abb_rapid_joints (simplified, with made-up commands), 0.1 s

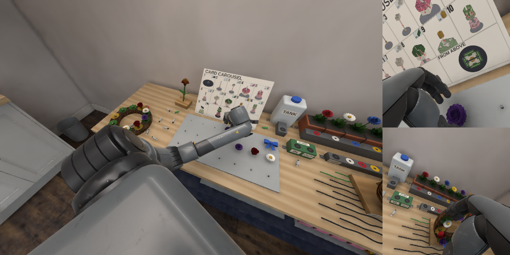R joints 29 79 2 127 74 -93 43, 520 -312 419, 0 0 -100, 100 0 0, 96, tips 17 -13 122, 29 106 123, 6 107 125, -18 107 121. L joints 20 14 -19 88 -13 -85 63, 623 246 65, 0 0 -100, -76 -65 0, 48, tips 16 -15 124, 26 -79 125, 6 -79 125, -13 -40 66. Torso joints 719. Base. Head 45 50. Camera 105 54 649, 46 46 -76, 71 -71 0
T_ROB_R: MoveAbsJ [29.5,78.8,1.6,126.6,74.2,-92.9,43.3], v10, fine, tool0;
T_ROB_R: g_MoveTo 96.0;
T_ROB_R: Set_thumb [16.8,-12.7,121.9];
T_ROB_R: Set_index [29.1,106.0,123.5];
T_ROB_R: Set_middle [5.6,107.0,124.6];
T_ROB_R: Set_ring [-18.0,106.8,121.1];
T_ROB_L: MoveAbsJ [20.5,13.7,-19.2,87.6,-13.0,-85.0,63.5], v10, fine, tool0;
T_ROB_L: g_MoveTo 47.7;
T_ROB_L: Set_thumb [16.4,-14.8,123.7];
T_ROB_L: Set_index [26.5,-78.9,124.9];
T_ROB_L: Set_middle [5.6,-79.0,124.6];
T_ROB_L: Set_ring [-13.1,-39.8,66.2];
Set_torso [718.5];
Set_base [0.0,0.0,0.0];
Set_head [45.0,49.9];

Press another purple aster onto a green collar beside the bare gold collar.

T_ROB_L: MoveAbsJ [20.3,13.7,-19.3,87.3,-13.1,-84.6,63.6], v20, fine, tool0;
T_ROB_L: g_MoveTo 47.9;
T_ROB_L: Set_thumb [16.5,-14.5,123.7];
T_ROB_L: Set_index [26.1,-78.5,124.9];
T_ROB_L: Set_middle [5.6,-78.6,124.6];
T_ROB_L: Set_ring [-13.2,-39.9,65.9];
Set_head [44.9,49.9];
